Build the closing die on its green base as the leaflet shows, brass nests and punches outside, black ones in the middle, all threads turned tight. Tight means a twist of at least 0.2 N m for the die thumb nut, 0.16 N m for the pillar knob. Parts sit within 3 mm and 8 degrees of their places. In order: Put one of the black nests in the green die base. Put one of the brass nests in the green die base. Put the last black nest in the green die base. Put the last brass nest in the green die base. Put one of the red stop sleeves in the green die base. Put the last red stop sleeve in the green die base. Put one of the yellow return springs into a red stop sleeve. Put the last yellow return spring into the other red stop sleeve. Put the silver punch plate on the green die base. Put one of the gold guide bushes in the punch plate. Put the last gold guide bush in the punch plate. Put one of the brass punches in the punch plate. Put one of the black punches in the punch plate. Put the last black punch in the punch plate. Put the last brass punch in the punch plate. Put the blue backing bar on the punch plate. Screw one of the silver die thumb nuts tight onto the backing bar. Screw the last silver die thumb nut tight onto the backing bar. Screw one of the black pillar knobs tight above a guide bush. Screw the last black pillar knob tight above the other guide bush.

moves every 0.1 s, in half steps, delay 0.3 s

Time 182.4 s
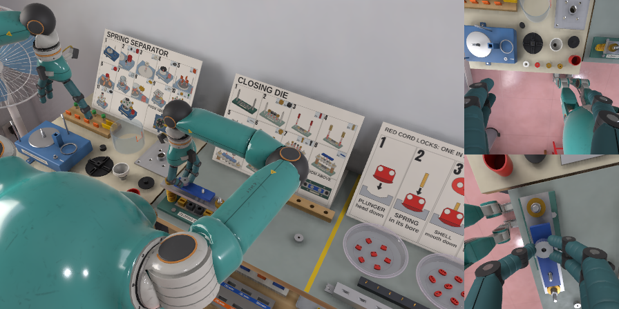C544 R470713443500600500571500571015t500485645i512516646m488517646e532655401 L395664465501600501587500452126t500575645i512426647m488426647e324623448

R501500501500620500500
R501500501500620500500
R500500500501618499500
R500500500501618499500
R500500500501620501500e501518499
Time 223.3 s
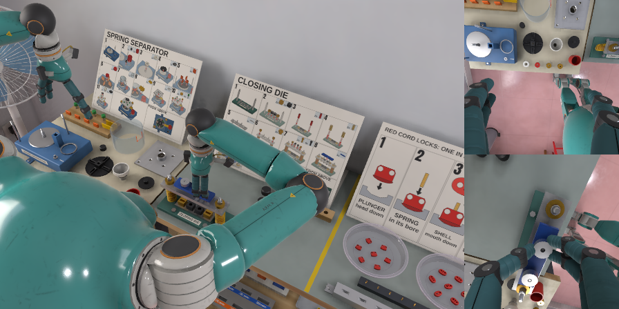C544 R484713436500600500477500403015t500483645i512515646m488515646e542664390 L395664465501600501587500452126t500575645i512426647m488426647e324623448

R500502500500620500500
R499500499500616500500
R499500499500592500500
R500502500501564499500t500521490i500483493m500484493
R500502500501534499500t500507497i500494498m500494498
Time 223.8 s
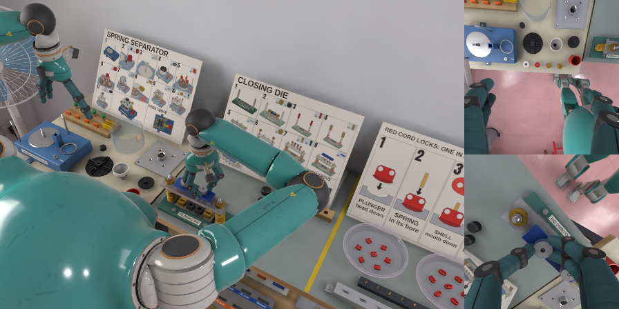C544 R485713436500600500403500477015t500483645i512515646m488515646e542663390 L395664465501600501587500452126t500575645i512426647m488426647e324623448

R500500500500512500500t500499500i500501500m500501500
R500498500t500498500i500502500m500502500
R500498500500496500500t500498500i500503500m500503500
R500498500500478500500t500497500i500504500m500504500
R497498500500454500500t500497500
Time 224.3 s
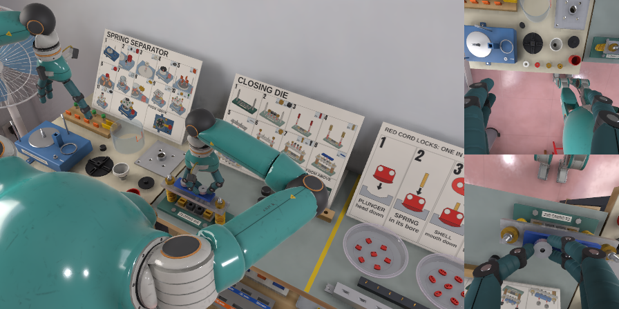C544 R485713436500600500404500528017t500482645i512516646m488516646e542665390 L395664465501600501587500452126t500575645i512426647m488426647e324623448

R497498500500422500500t500498500i500504500
R500500500500394500500m500502500
R501500501500382500500t500499500
R500500500499382501500
R500500500499382501500
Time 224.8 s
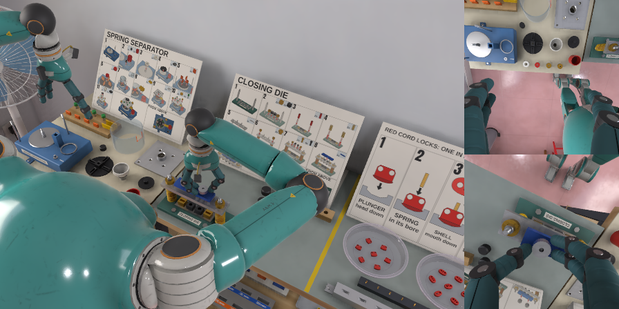C544 R484712436500600500400500495026t500478645i512521647m488521646e542663390 L395664465501600501587500452126t500575645i512426647m488426647e324623448

R500500500500382500500
R500500500500380500500t500499500
R500500500500380500500
R500500500500380500500m500501500
R500500500500380500500
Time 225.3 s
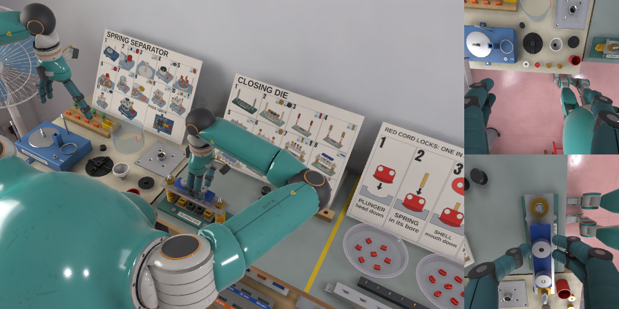C544 R484713436500600500459500409028t500477645i512523647m488522646e543661390 L395664465501600501587500452126t500575645i512426647m488426647e324623448

R500500500500382500500
R500500500500382500500
R500500500500380500500
R500500500500380500500
R500500500499380501500
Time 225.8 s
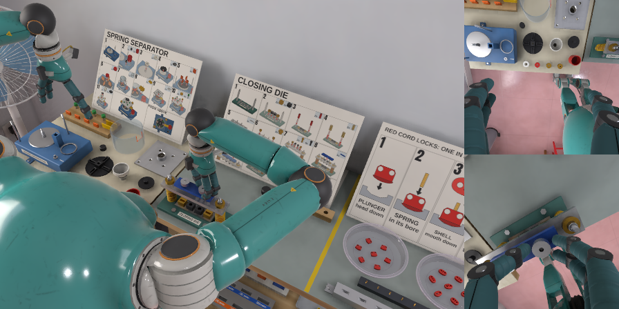C544 R484713436500600500564500423030t500476645i512523647m488523646e543659391 L395664465501600501587500452126t500575645i512426647m488426647e324623448

R500500500497382500500
R500500500500382500500
R500500500500380500500
R500500500500380500500
R500500500500380500500
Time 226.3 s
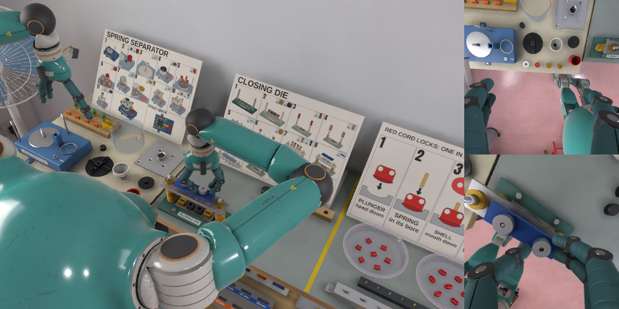C544 R484713436500600500597500523030t500476645i512523647m488523646e543657391 L395664465501600501587500452126t500575645i512426647m488426647e324623448

R500500500500382500500
R500500500499380501500
R500500500499380501500
R500502500500386500500t500503500i500496500m500497500
R500502500500408500500t500504500i500495500m500496500
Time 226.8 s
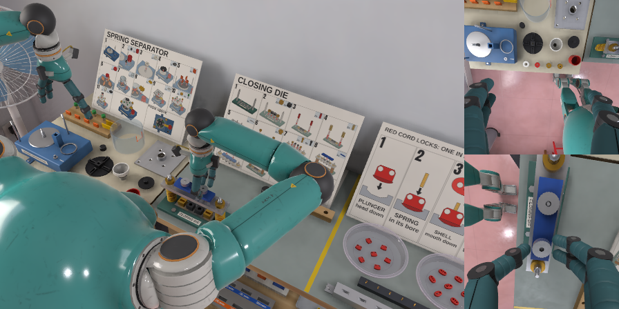C544 R484713436500600500523500597030t500476645i512523647m488523646e543655391 L395664465501600501587500452126t500575645i512426647m488426647e324623448

R500502500500436500500t500504500
R500500500500466500500t500504500i500495500m500496500
Rt500499500i500495500m500496500
Rt500499500i500495500m500496500
Ri500499500m500496500
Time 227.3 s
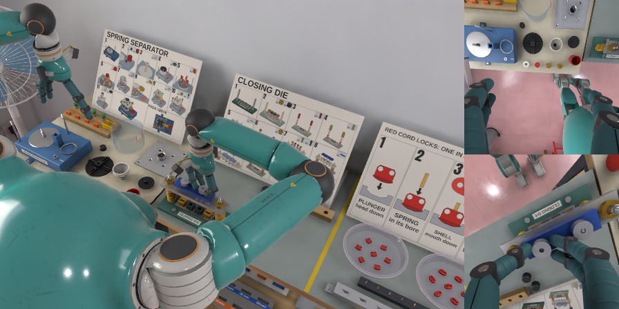C544 R484713436500600500438500578023t500479645i512519647m488520646e543655391 L395664465501600501587500452126t500575645i512426647m488426647e324623448

R501500501500504500500m500496500
R503500500500522500500i500499500m500501500
R501500499500546500500t500511496i500490496m500493497
R501502499500578500500t500522491i500482493m500484493e499496501
R500502500500606500500t500524489i500480491m500481492
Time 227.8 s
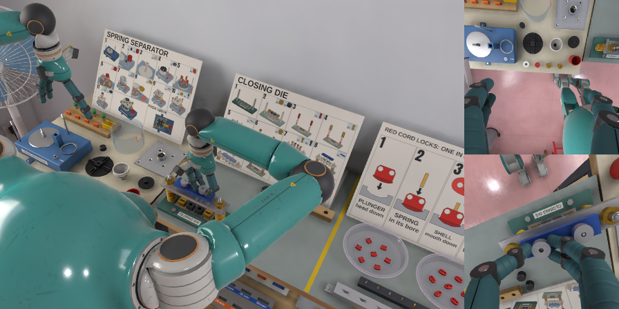C544 R484713436500600500434500575020t500478645i512515647m488516647e543654391 L395664465501600501587500452126t500575645i512426647m488426647e324623448

R500500500500616500500t500518492i500484493m500485494
R500500500500618500500t500520491i500483492
R500500500500620500500t500522489i500480491m500483493
R500500500500620500500t500525488i500478490m500481492
R500500500500620500500t500526487m500481491
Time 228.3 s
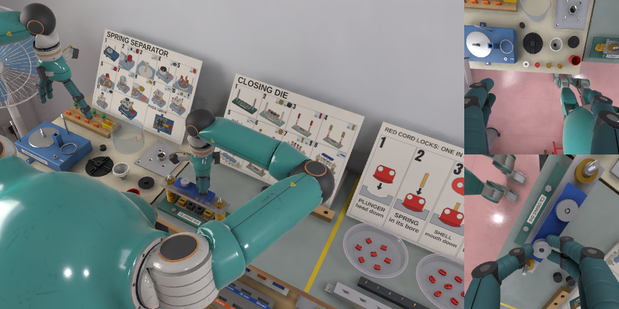C544 R484713436500600500494500600015t500481644i512514646m488514646e543654391 L395664465501600501587500452126t500575645i512426647m488426647e324623448

R500500500500620500500
R500500500501620499500
R500500500501620499500
R500500500500618500500
R500500500500618500500
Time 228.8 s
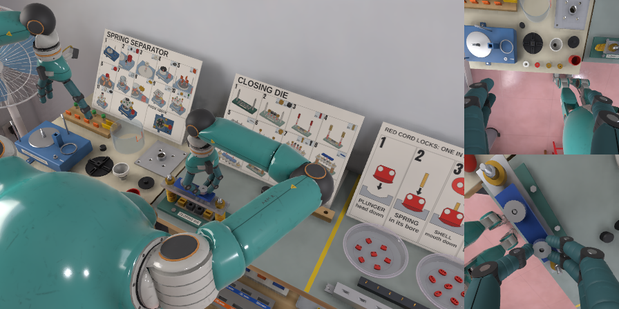C544 R484713436500600500586500550015t500482644i512514646m488514646e543656390 L395664465501600501587500452126t500575645i512426647m488426647e324623448

R500500500500620500500
R500500500500620500500
R501500499500620500500
R501500499500620500500
R500500500500620500500
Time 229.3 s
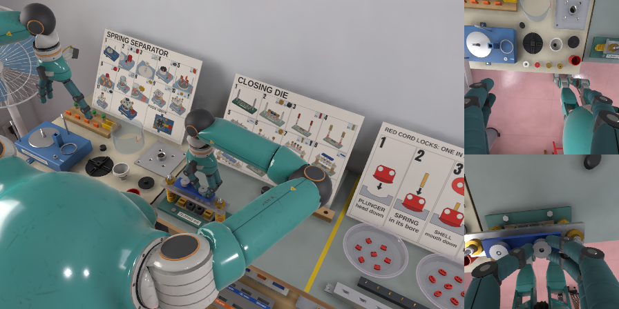C544 R484713436500600500584500446015t500482644i512514646m488514645e543658391 L395664465501600501588500452126t500575645i512426647m488426647e324623448

R500500500500620500500
R501500499501620499500
R501500499501618499500
R500500500500618500500
R500500500500618500500
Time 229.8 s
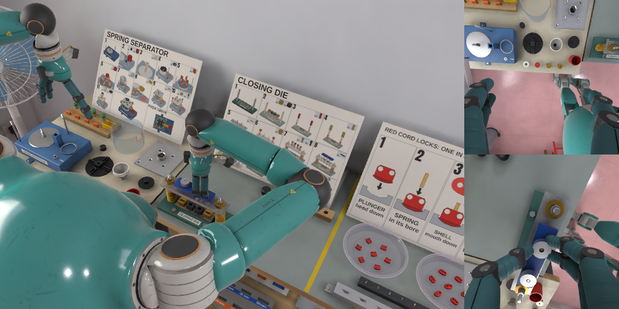C544 R484713436500600500477500403015t500482644i512513646m488514645e543661390 L395664465501600501587500452126t500575645i512426647m488426647e324623448

R500500500500618500500
R500500500500614500500
R500500500500594500500
R500500500501566499500t500520491i500483493m500486494
R500500500501534499500t500507498i500494498m500495499
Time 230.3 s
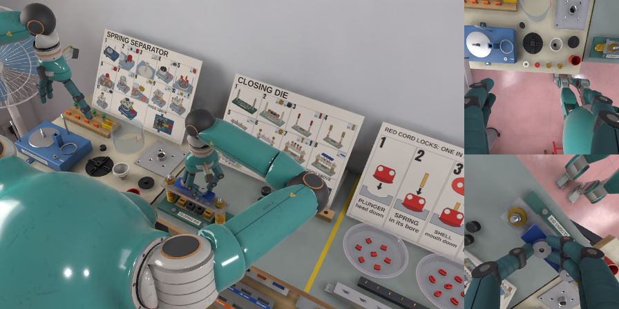C544 R484713436500600500403500476015t500482644i512514646m488514645e542664390 L395664465501600501587500452126t500575645i512426647m488426647e324623448

Rt500499500i500501500m500501500
R501498499t500498500i500502500m500502500
R501496499500496500500t500497500i500503500m500503500
R500496500500478500500t500497500i500503500m500503500
R500498500500454500500
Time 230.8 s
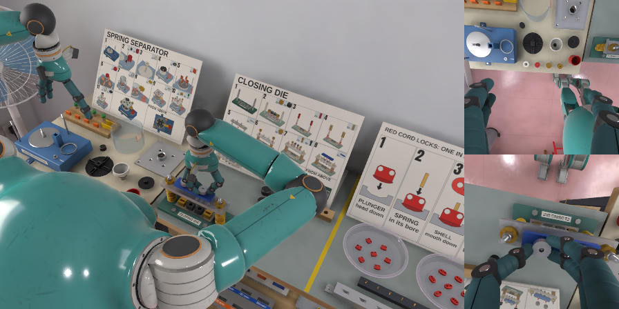C544 R484713436500600500404500527016t500481645i512514646m488514646e542665390 L395664465501600501587500452126t500575645i512426647m488426647e324623448

R500500500499422501500t500501500i500503500m500503500
R500500500499396501500t500501500i500505500m500503500
R500500500500384500500t500500501i500504500m500503500
R500500500500380500500
R500500500500380500500t500499500m500502500
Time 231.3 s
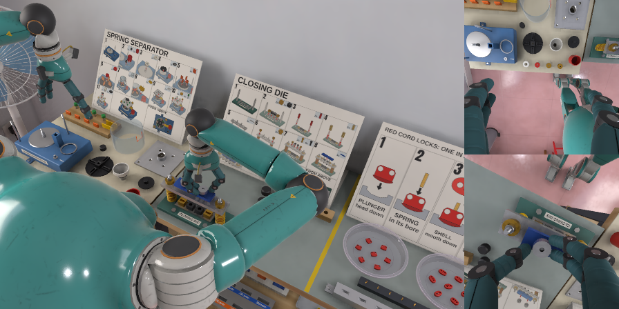C544 R484713436500600500400500493025t500477645i512518647m488519646e542664390 L395664465501600501587500452126t500575645i512426647m488426647e324623448

R500500500500382500500t500499500
R500500500500382500500
R500500500500380500500
R500500500500380500500
R500500500500382500500
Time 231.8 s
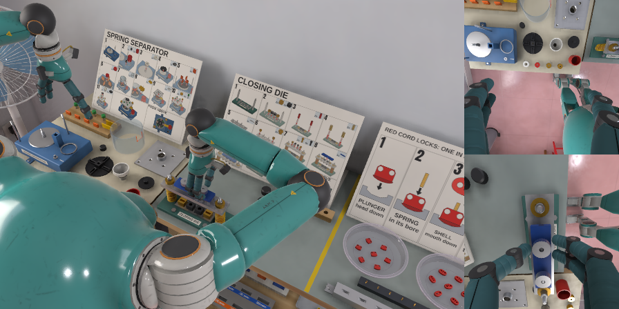C544 R484713436500600500460500408029t500477645i512522647m488522646e543661390 L395664465501600501587500452126t500575645i512426647m488426647e324623448

R500500500500382500500
R500500500500380500500
R500500500499380499500
R500500500499382499500
R500500500499382501500
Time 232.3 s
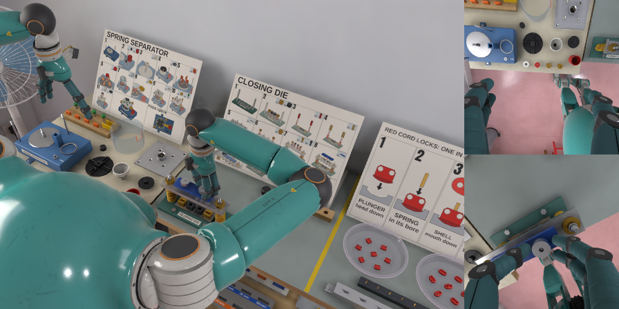C544 R484713436500600500564500424029t500476645i512522647m488523646e543659390 L395664465501600501587500452126t500575645i512426647m488426647e324623448

R500500500499382501500
R500500500500380500500
R500500500500380500500
R500498500500380500500
R500498500499380501500
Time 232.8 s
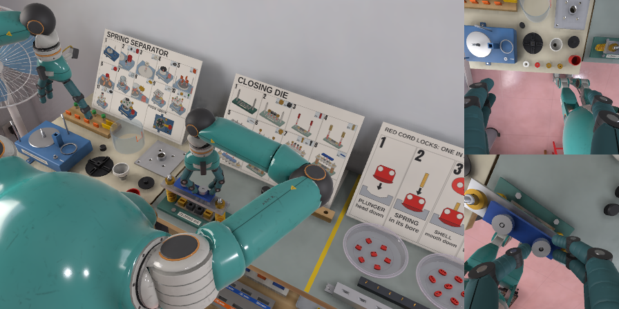C544 R484713436500600500597500523029t500476645i512522647m488523646e543657391 L395664465501600501587500452126t500575645i512426647m488426647e324623448

R500500500499380501500
R500502500500382500500
R500502500500382500500
R500500500500384500500t500504500i500496500m500497500
R500500500500408500500t500505500i500495500m500496500
